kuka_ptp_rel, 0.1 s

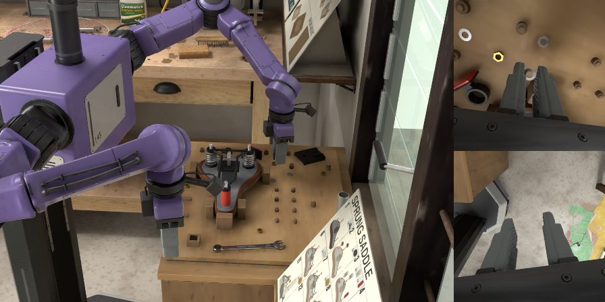R joints 146 80 50 119 63 122 -30, 409 -350 1038, 0 0 -100, 42 -91 0, 34. L joints 116 50 48 102 81 77 48, 505 262 867, 0 -1 -100, 44 -90 0, 15. Torso joints 722. Base. Camera 737 -1179 1793, -22 82 -53, 97 26 1

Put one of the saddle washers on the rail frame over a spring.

L: PTP_REL {A1 2.94, A2 0.83, A3 0.30, A4 2.74, A5 0.10, A6 2.43, A7 0.67}
L: GRIP(9.9)
